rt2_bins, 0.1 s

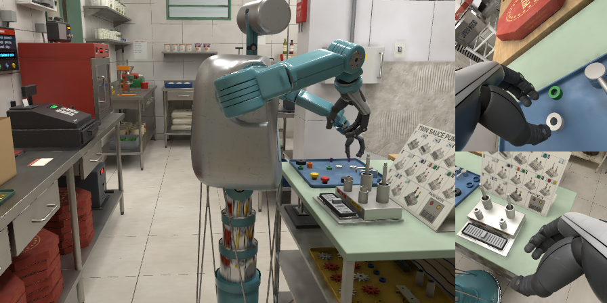R 258 -323 334, -35 43 -83, 94 13 -33, 40, tips 15 19 125, 21 74 125, 4 74 125. L 553 449 72, 0 0 -100, -95 -33 0, 41, tips 15 -19 124, 24 -75 125, 6 -75 126. Base. Camera -53 -1414 529, 1 97 -23, 100 -1 0

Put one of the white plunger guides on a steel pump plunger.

0 128 128 128 128 128 128 148 128 128 128 128 128 128 128 128 128 128 128 128 128 128 128 147 128 128 128 128 128 128 128 128 128 128 128 128
